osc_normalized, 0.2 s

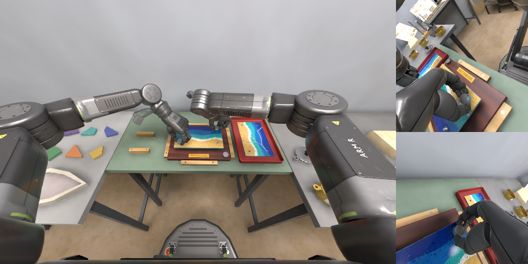R 531 -90 67, 0 -1 -100, 57 -82 0, 17, tips 15 30 124, 24 63 125, 5 62 125, -10 43 56, -22 42 50. L 450 82 67, 0 -1 -100, 39 92 0, 17, tips 16 -30 124, 24 -62 126, 6 -64 125, -10 -43 56, -22 -42 51. Base. Head 0 46. Camera 90 1 528, 66 0 -75, 0 -100 0

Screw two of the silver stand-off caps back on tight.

[0.003, 0.001, -0.001, 0.000, 0.001, 0.137, 0.61, -0.007, -0.037, 0.007, 0.004, 0.016, 0.004, 0.000, 0.022, 0.005, 0.000, 0.000, 0.000, 0.000, 0.000, 0.000, 0.001, 0.003, -0.002, 0.013, 0.001, 0.148, 0.61, 0.001, 0.035, 0.007, 0.004, -0.030, 0.004, 0.000, -0.024, 0.004, 0.000, 0.000, 0.000, 0.000, 0.000, 0.000, 0.000, 0.000, 0.000, 0.000, 0.000]
